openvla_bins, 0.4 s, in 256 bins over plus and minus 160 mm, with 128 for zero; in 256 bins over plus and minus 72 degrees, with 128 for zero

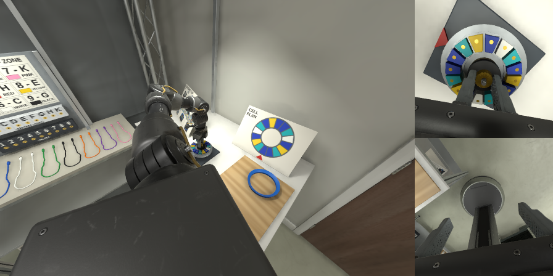R 268 338 207, 0 75 66, 39 61 -69, 110. L -45 40 926, -1 75 66, 44 -59 68, 27. Base. Head 67 41. Camera 723, 0 -75 -66

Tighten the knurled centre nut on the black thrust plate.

128 128 128 128 128 128 255 128 128 128 128 188 181 48 128 128 128 128 128
